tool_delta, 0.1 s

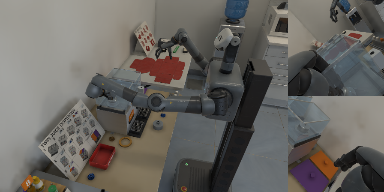R 162 738 1529, -9 100 1, -99 -9 6, 94, tips 17 -9 123, 28 100 125, 6 103 125, -13 40 66. L -195 808 1088, 12 95 30, -34 32 -88, 0, tips 17 -39 123, 24 -53 124, 6 -52 124, -13 -53 120. Base. Camera 1115, 0 59 81, 100 -1 0

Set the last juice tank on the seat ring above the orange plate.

R500499500t500501500i500502499m500500500r500500500 L500504513501500500500t507463479i498523487m500518488r500504498
